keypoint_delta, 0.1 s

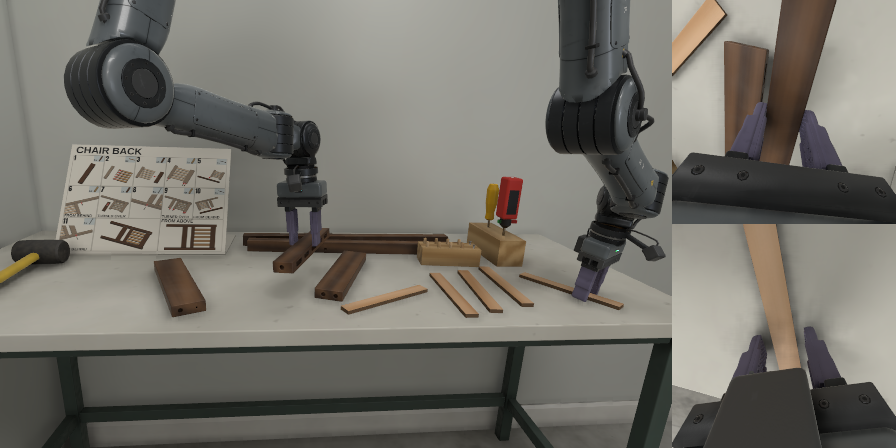R 554 335 794, -8 99 11, 79 0 61, 45. L -58 244 809, 7 100 -2, -97 7 24, 39. Base. Camera 349, 1 25 97, 100 -4 0

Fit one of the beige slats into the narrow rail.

R500500500527500521472500480 L500500500538496490462502510 B500500500
